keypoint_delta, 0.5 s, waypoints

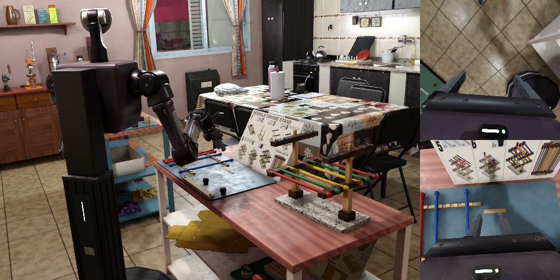R 24 587 1914, 42 88 24, 49 0 -87, 36. L -765 659 2096, -4 99 15, 93 9 -35, 110. Base. Camera 725, -1 27 96, 100 5 0

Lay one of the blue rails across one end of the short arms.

R412568560483510488481510487 L500500500
